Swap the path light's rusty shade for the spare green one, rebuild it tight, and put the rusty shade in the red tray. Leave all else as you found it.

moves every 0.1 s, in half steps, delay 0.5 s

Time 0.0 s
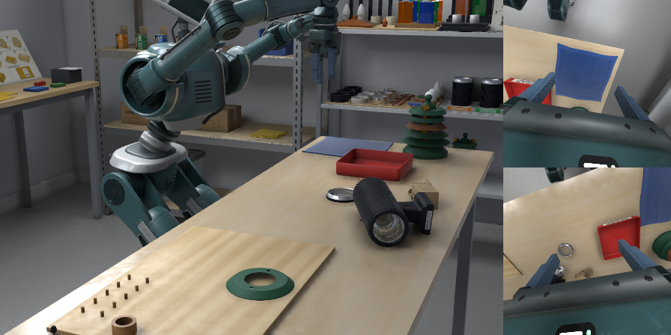C515 R549566729499600500546500589110e482525698 L562584828500600500545500589110e523551888

hold
R500494500 L500494500
R500482500e500482500 L500482500e500482500
R500466500e500464500 L500466500e500464500
R500452500e500456502 L500454500e500456500
R500450500e500458502 L500450500e500456498
R500456500e500460502 L500456500e500458498
R500462500e500462500 L500462500e500462500
R500468500e500462498 L500466500e500464502
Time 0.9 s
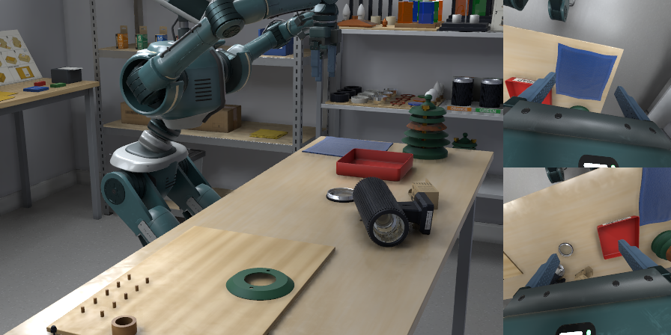C515 R549560729500600500546500589110e482521699 L562578828500600500545500589110e523547888

R500478500e500466494 L500476500e500470502
hold
R500500500
hold
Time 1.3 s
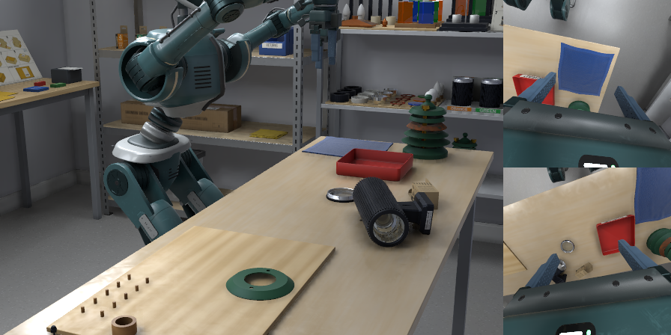C515 R549550729499600500546500589110e482512699 L562569828500600500545500589110e523538888

L500498500
hold
R493504488500502500460 L508502496500516500460
R473514454500504500460 L527506486500556500460e523506485
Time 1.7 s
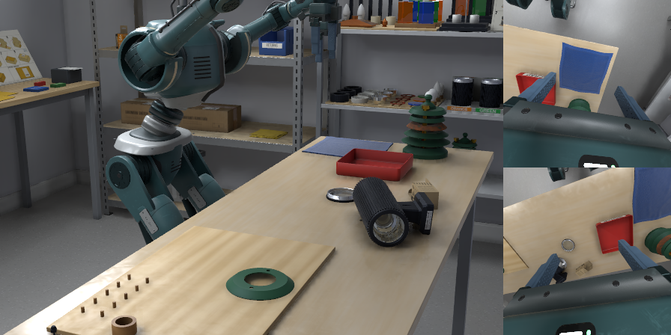C515 R549548729499600500546500589110e482508698 L562567828499600500545500589110e523534888

R454524425500508500460 L541510476500588500460e533506476
R449528417500508500462 L548514475500600500460
R447526419500508500500 L549514477500602498460
R449524419500508500500e440508434 L547514477500600498460
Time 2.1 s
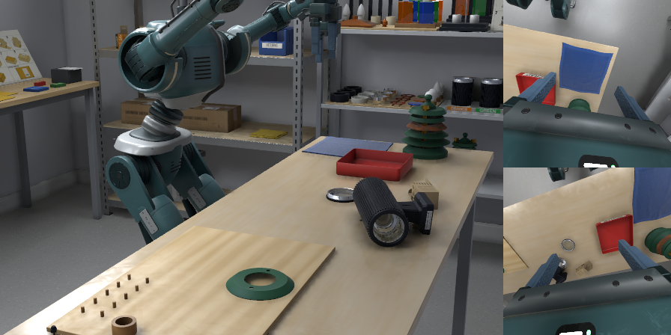C515 R548549728499600500547500589108e482508697 L563567828499600500550500587109e524534888

R449526417500508500500e439510440 L548512475500602498460
R449526419500508502500e439514444 L548512475500602498468
R449528419500508502500e439520448 L547514477500602500500
R449528419500508500500e439522452 L547514477500602500500
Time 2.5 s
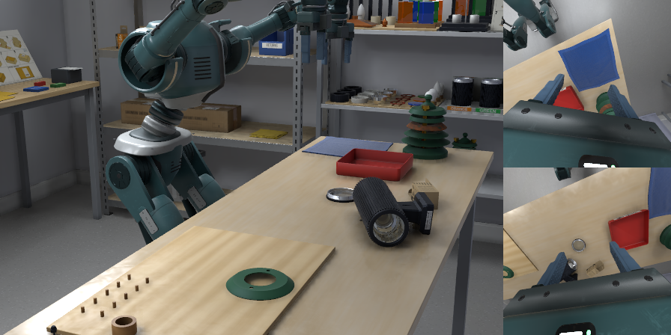C515 R538554711500600500552500586072e470509680 L573570823499600500594500533073e531533882

R449526417500508500500e436526456 L547512477498602498500
R449524419500508500500e438526462 L547512477498602498500
R449526419498510502500 L547514477500602498500
R449526419498510502500 L547512477500600498500e525496457
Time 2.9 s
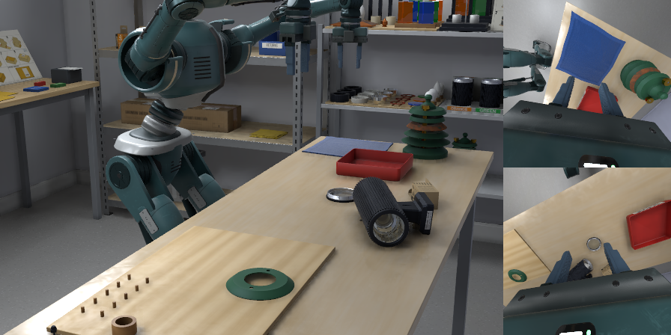C515 R526560693500600501557500582061e456512668 L583573818500600501591501458037e536530874

R449528419500508500500 L549512477500602498500e525498455
R448528421500508500500 L548512475500600498500e523502455
R449526419500508502500 L539512480500586500500
R451526419500508502500 L519506491500546500500
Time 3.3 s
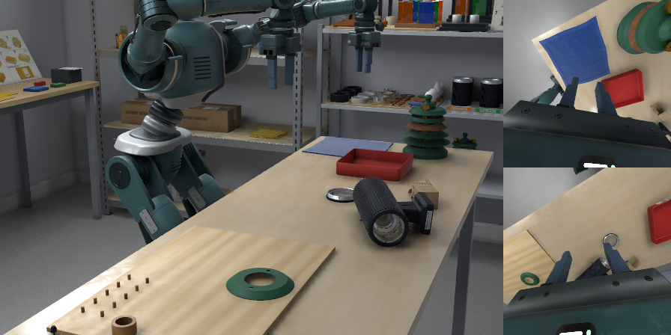C515 R515566675500600500562500578061e442518659 L594576813500600500535500406032e542530866

R449526419498508500500 L504502498
R448526421498508500500 L500498500
R458522433500508500500e464522496
R478512463e484508499
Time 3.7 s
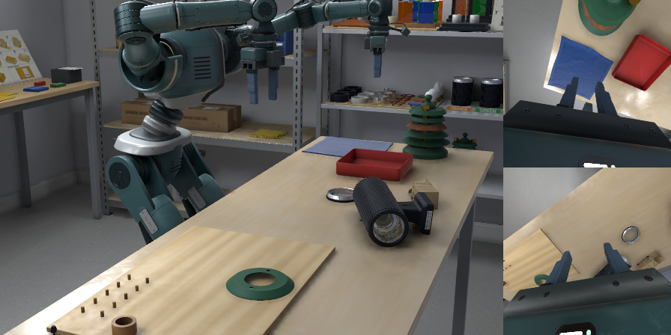C515 R503573657500600501567500574061e429526653 L604578808499600500464500407032e547530856

Re496496502
hold
R500500502
L500500500 B500501499
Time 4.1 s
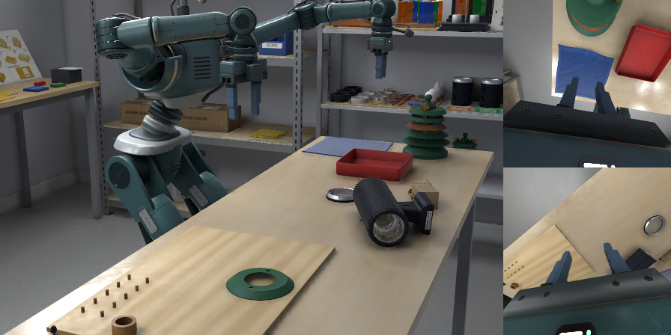C515 R492579639500600501572499569061e419533651 L605579808499600500458500409032e548530855

B500504495
B501510489
B502516483
B503522478
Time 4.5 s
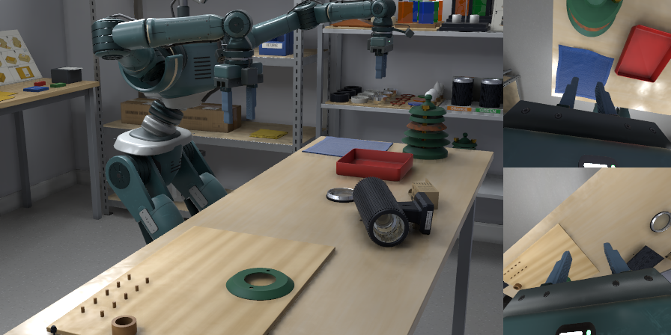C515 R492579639500600500572499569061e418533652 L605579808500600500458500409032e548530855

B503526473
B504529469
B504532466
B504534463
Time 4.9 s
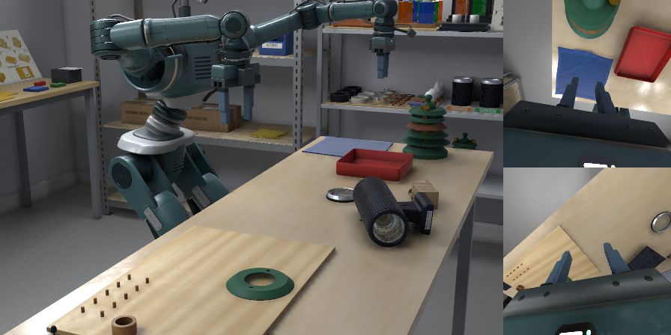C515 R489579641500600501575499567061e416533656 L608579806500600500455500411032e552530855

B504535463
B505534463
B505532465
B504530467
